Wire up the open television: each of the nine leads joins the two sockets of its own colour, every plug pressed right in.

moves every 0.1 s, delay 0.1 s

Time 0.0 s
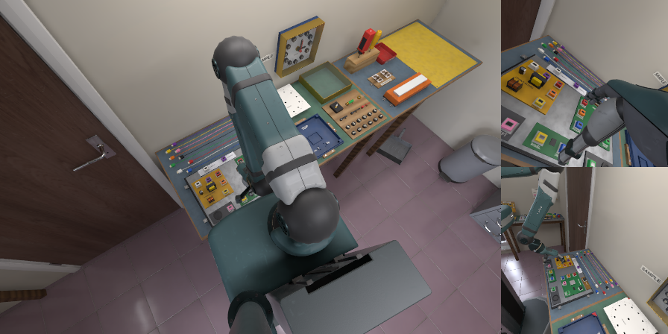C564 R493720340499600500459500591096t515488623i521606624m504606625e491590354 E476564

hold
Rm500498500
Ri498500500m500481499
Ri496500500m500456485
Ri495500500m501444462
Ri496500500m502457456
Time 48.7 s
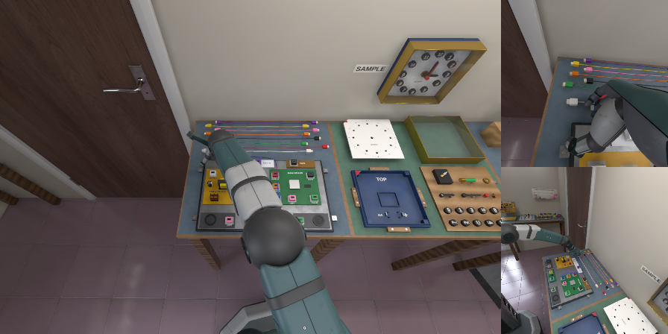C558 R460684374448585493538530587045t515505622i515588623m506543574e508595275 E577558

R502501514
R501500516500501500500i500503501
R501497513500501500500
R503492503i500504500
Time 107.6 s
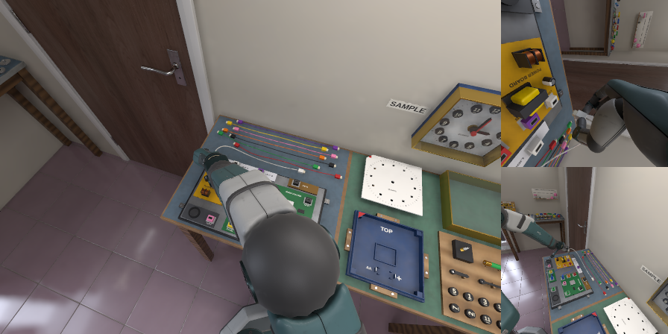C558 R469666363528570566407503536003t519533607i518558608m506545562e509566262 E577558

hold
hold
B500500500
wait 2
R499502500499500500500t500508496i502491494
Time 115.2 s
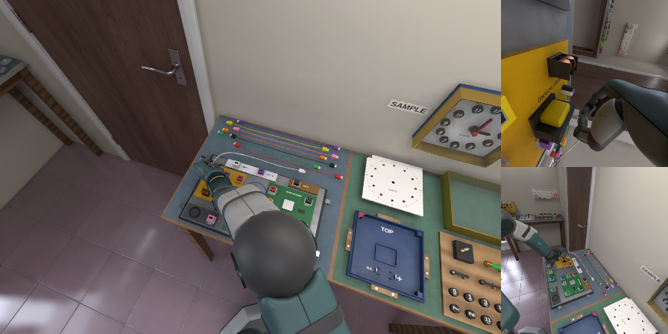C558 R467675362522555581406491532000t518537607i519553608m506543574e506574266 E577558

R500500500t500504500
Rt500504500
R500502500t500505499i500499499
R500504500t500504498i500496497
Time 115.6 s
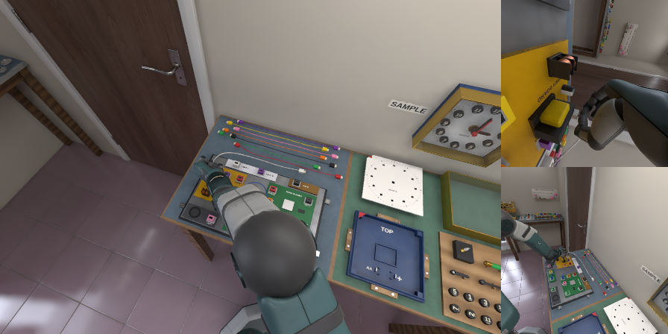C558 R467675363522555581406491532000t518539607i520551609m506544574e506574266 E577558

R500506500t501510493i501489492m500500498
R500508500t502515489i503484488m500500497
R501511500t503516489i503484488m500500497
R502514499499500500500m500500497
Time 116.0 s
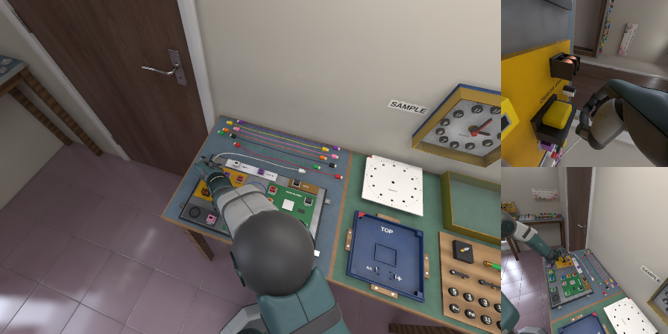C558 R466676363522554581406490532000t517541606i520549607m506544572e505575266 E577558

R502515499m500500497
R502517499m500500497
R502518499m500500497
Rm500500497
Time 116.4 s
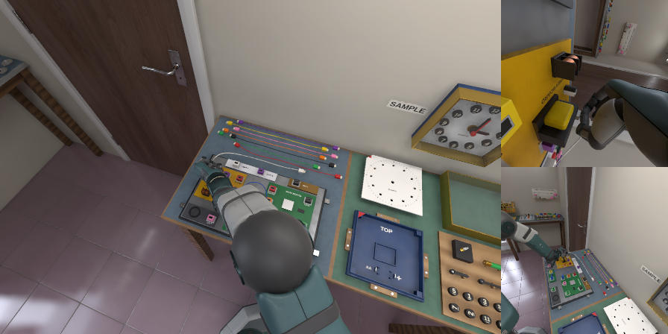C558 R466676364521554581406489532000t517541605i520550606m507544569e505577268 E577558

Rm500500497
Rm500500497
R502517498i503485490
R501515499t503510494i502491494m500500501
R501513499t502499500i500503499m500500505
R501508500t501491503i498512501m500498506
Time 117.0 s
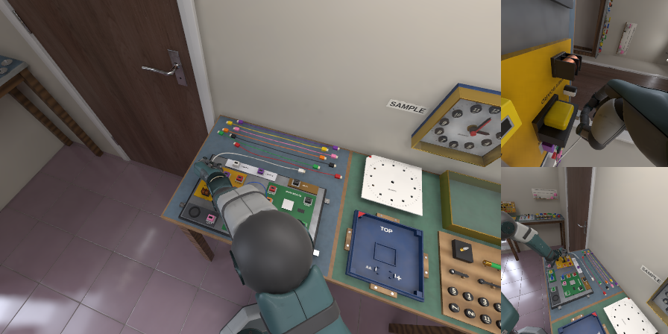C558 R466676364521554581406489532000t517541605i520550606m507544564e505577268 E577558

R500504500t501489502i498513502m500500508
R500500499t501488502i498513503
R501496498t502490502i499506501
R501490493t503493502i500501500
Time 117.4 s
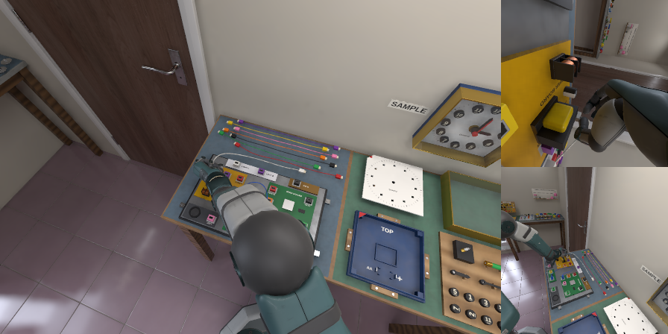C558 R466676363522555580406490532004t516534605i518562607m507543573e505575266 E577558

R500484489t500491501i499506500
R508481488498501501500t498486503i498517504
R521481489495505503500t497483511i498521515
R539485495491509505500t498483514
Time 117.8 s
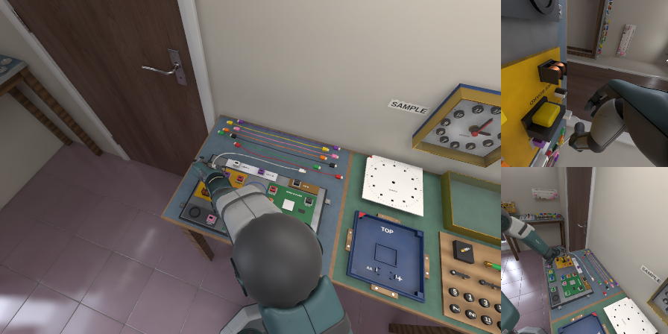C558 R467671359522556580406490532020t517522608i517570609m507544574e507569263 E577558

R553490501488514506500
R563493506487517507500i500504502
R569494509487519508500
R571495509487520509500
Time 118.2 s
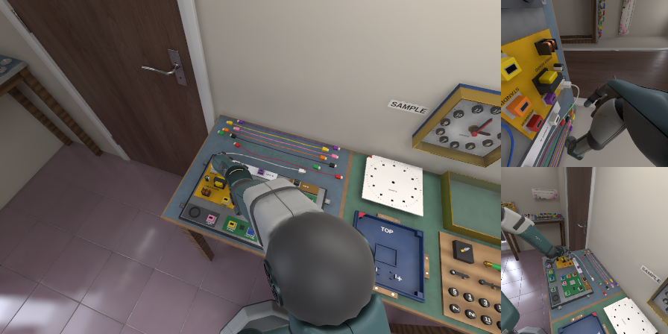C558 R488666358529570566414489550045t515505621i515586623m507544574e516560260 E577558

R571495510488521509500
R571495510488521509500
R572496509488521509500
R572496509489522509500
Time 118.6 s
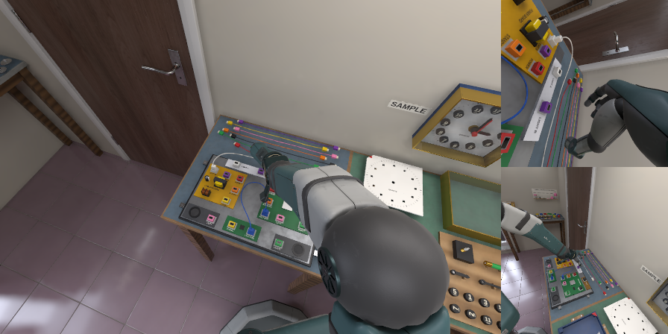C558 R517665361535584541435490575046t515505622i515589623m507544574e529557260 E577558

R572496509490522509500
R568496509491521509500
R561496507492519508500
R545498505495514506500
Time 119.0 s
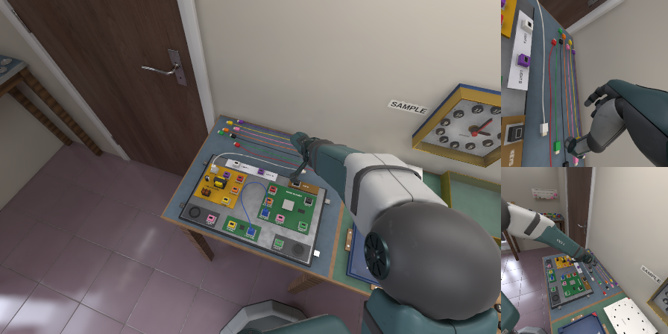C558 R546664364532593517463496593046t515505622i515589623m507544574e540558262 E577558

R530498503497509503500
R516499501498504501500
hold
R501500500
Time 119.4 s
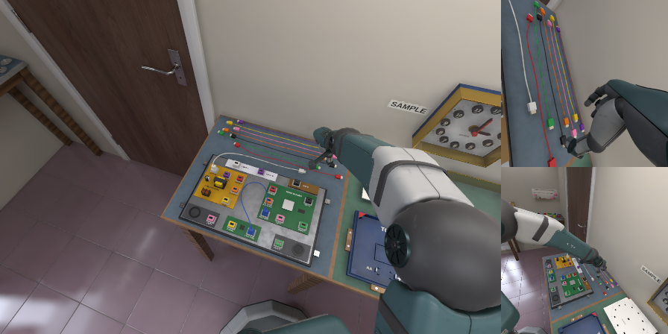C558 R560663365527596506478500597046t515505622i515589623m507544574e546560263 E577558

R500500500501500500500
hold
R500500500500500500500
hold
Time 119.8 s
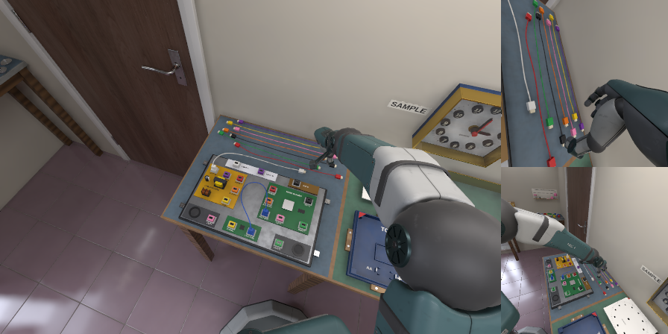C558 R560663365527596507478499597046t515505622i515589623m507544574e546560263 E577558

hold
hold
B495500494
B487500483
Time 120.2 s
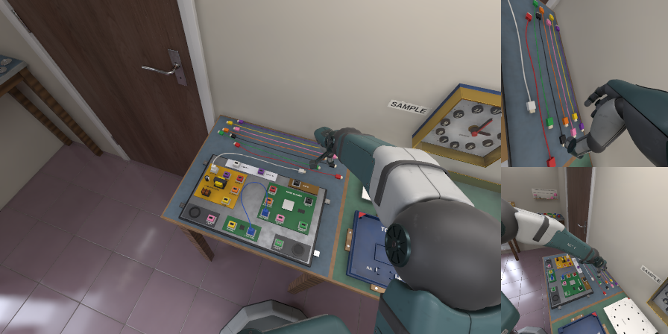C558 R560663365527596507478500597046t515505622i515589623m507544574e546560263 E577558

B477501469
R500499499 B468501458
B459502448
R500500499 B452503439
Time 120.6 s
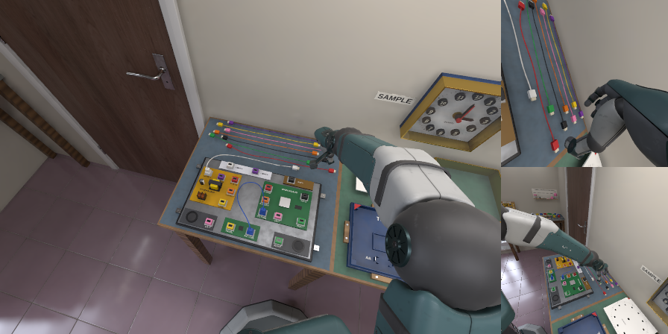C558 R560663365527596507478500597046t515505622i515589623m507544574e546560263 E577558

B447503431
B443504427
R501499500 B440504423
B439504422
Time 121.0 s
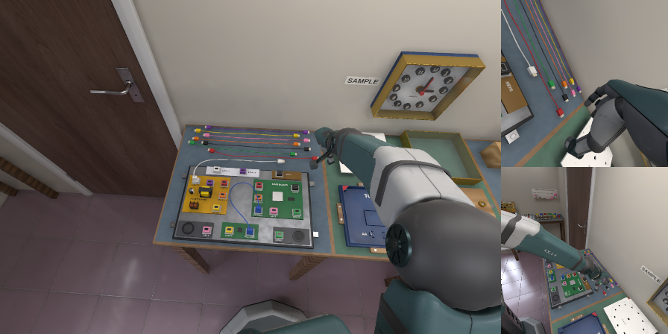C558 R560663365527596507478500597046t515505622i515589623m507544574e546560263 E577558

R500500500 B440504423
B443504425
B447504431
B452503438
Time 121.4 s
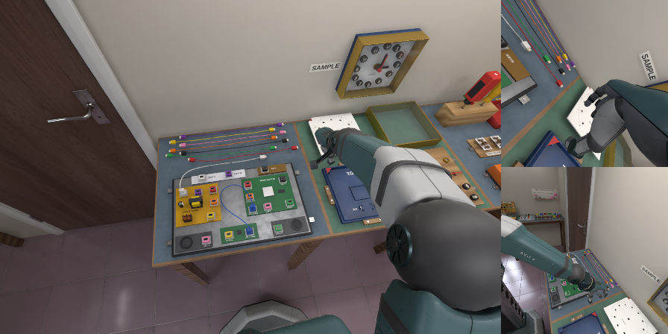C558 R560663365527596507478500597046t515505622i515589623m507544574e546560263 E577558

R500500500 B459503448
B467502458
R501500500 B476502470
R500500500 B485501482
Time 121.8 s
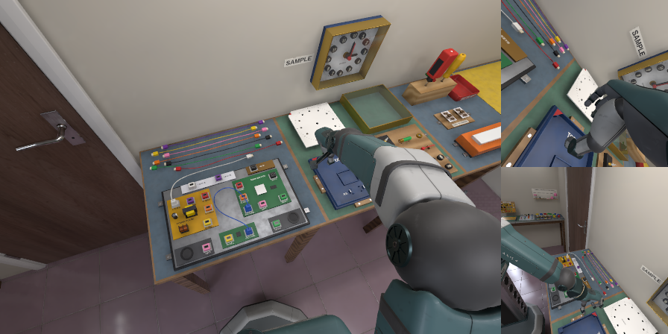C558 R560663365527596507478500597046t515505622i515589623m507544574e547560264 E577558

B493501493
R500500501 B491501501
B480501506
B466501512
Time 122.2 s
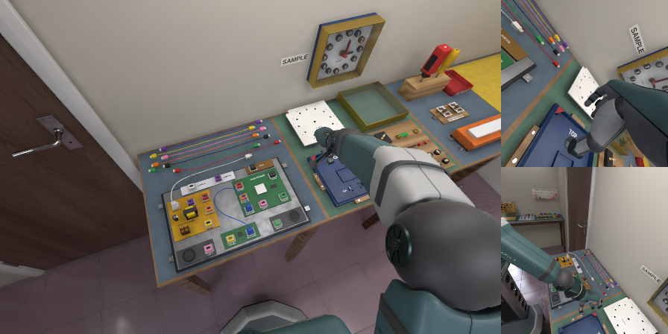C558 R559663365527596507478500597046t515505622i515589623m507544574e546560263 E577558

B454500520
B444499524
R499500499 B439499526
B437499525
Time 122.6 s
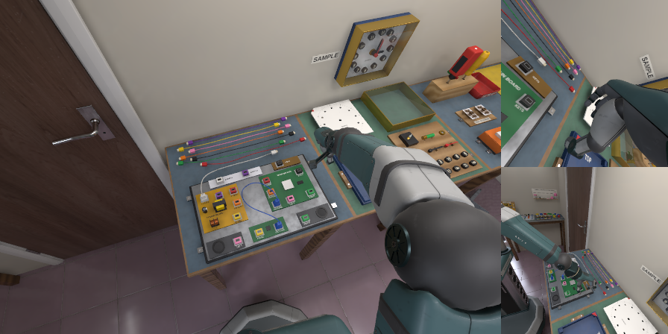C558 R559663365527596507478500597046t515505622i515589623m507544574e550560263 E577558

B439498525
B443498524
B451499520
B462499515
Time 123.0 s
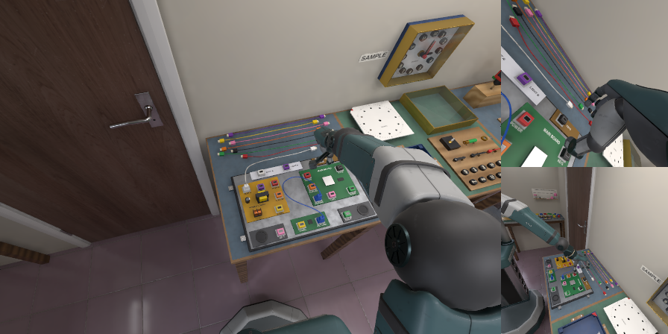C558 R560663365527596507478500597046t515505622i515589623m507544574e550560263 E577558

R502500500 B475499511
B489499506
hold
hold
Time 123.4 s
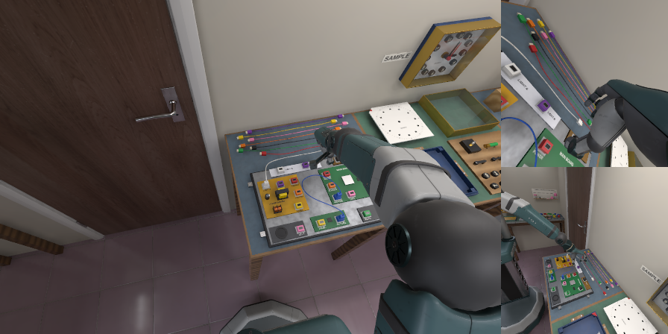C558 R560663365528596507478500597046t515505622i515589623m507544574e547560263 E577558

hold
hold
hold
R501500500
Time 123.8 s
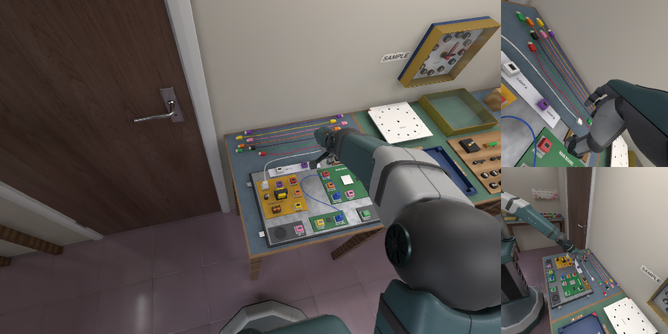C558 R560663365527596507478500597046t515505622i515589623m507544574e546560263 E577558

hold
hold
R505505513503501500500 B500500500
R510510527505502500500
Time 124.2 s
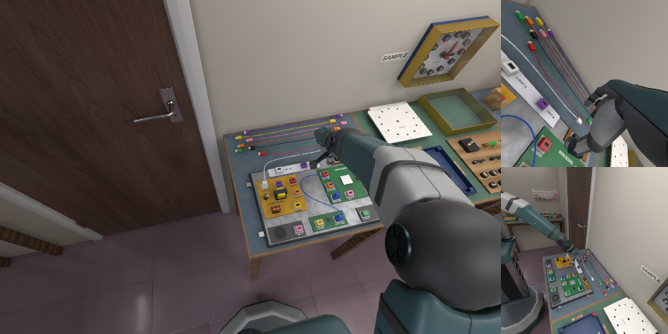C558 R560663366527596507478499597046t515505622i515589623m507544574e546560263 E577558

R514516540507503500500
R516518546509503500500
R518519549511503500500
R518520549511503500500
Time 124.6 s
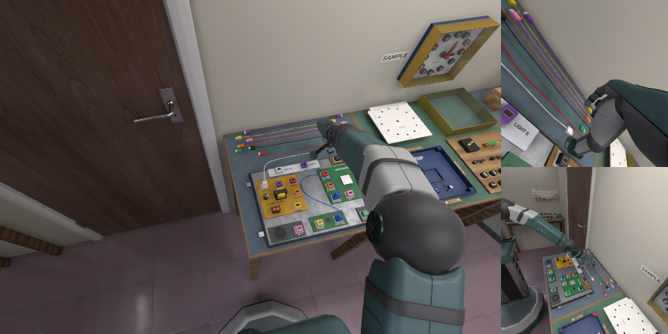C558 R566670384527595516482489598046t515505622i515589623m507544574e549573272 E577558

R515522542509502500500
R511523533507501499500
R506522518505501499500
R502520506
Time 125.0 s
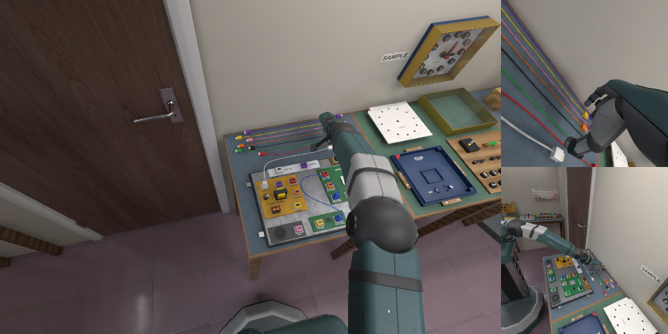C558 R571679400528593525484479596046t515505622i515589623m507544574e551596280 E577558

R501515501
R500510501501500500500
R498505506
R497503509500499500500t498500501
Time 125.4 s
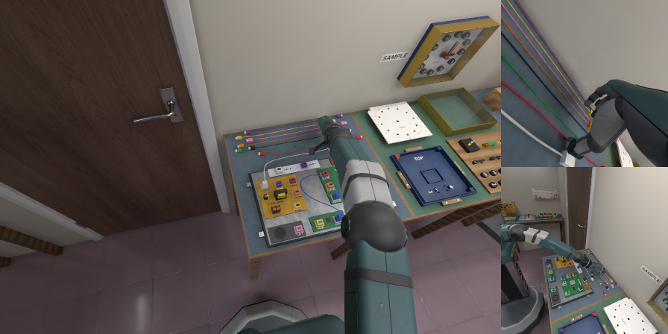C558 R572684401528592527485477596046t515505622i515589623m507544574e552604281 E577558

R496500511
R497495509
R501492498t501501500
R505490486501501500500t502500500
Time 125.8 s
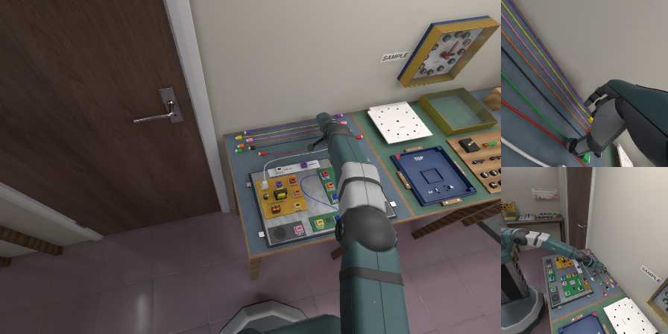C558 R571683404528592526484477596046t513505623i515589623m507544574e551610281 E577558

R508493477
R509499475500502500500t500500499
R508504481t499500500
R505507489
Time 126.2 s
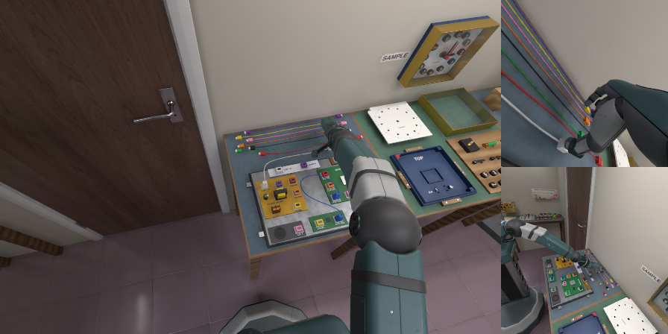C558 R574682396529592527486476596046t515505622i515589623m507544574e552596279 E577558

R502508496t501500500
R500506501t500501500
R498503507
R496500511t501502498i500496495
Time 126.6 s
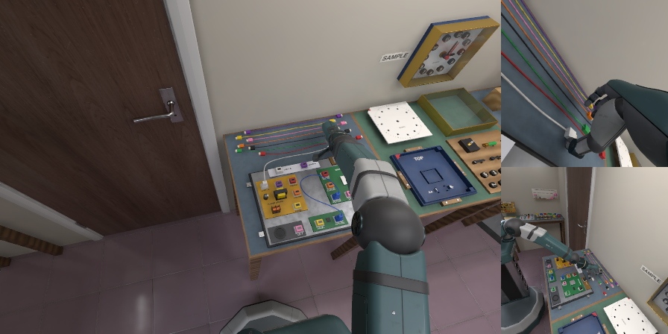C558 R575684395529592526486477596046t514505622i515589623m507544574e553595279 E577558

R497494509499499500500t502508491i501488485
R499488503499499499500t502511485i501488486
R501488497497498498500t501511486i501490490
R501492494494497497500t501509492i501491497
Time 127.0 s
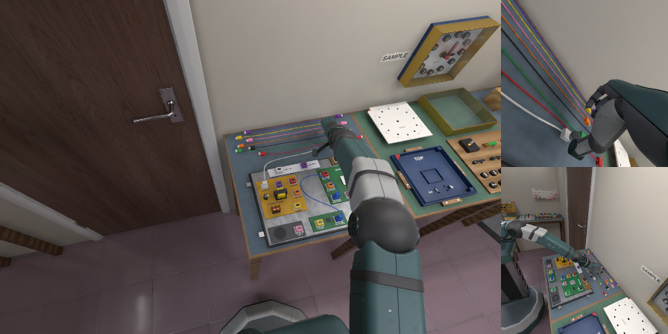C558 R574681397529592525485478596030t516515612i516576609m507544574e553597280 E577558

R502496494493497497500t501509497i501490499
R502498494492496497500t501511499i500495500
R502498493492496497500i501495500
R501498493492496497500t500499499i501497499
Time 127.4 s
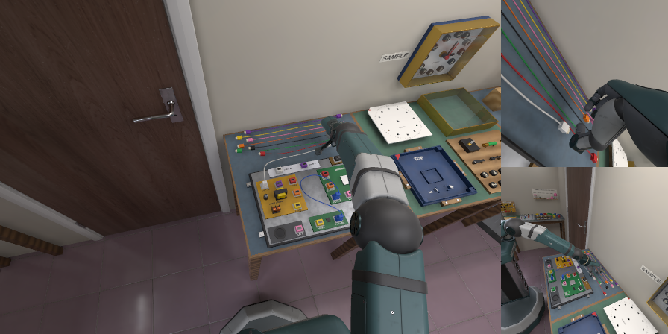C558 R575680394532593517479490597015t517526606i517567607m507544574e553595279 E577558

R501498494493496497500t500496500i500498500
R501498495495497498500t500499500
R501499497497498499500
Rt501504500
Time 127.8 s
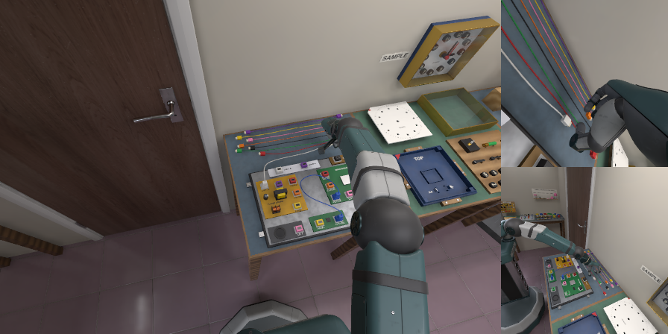C558 R575679392535593510474499597014t517525606i517565607m507544574e553595279 E577558

R500500500500500500500t501503499i501495499
R500500500t501509497i502490496m500500497
R500500500500501501500t500501501i500501501m500500501
R501500499500504503500t499496506i498508506
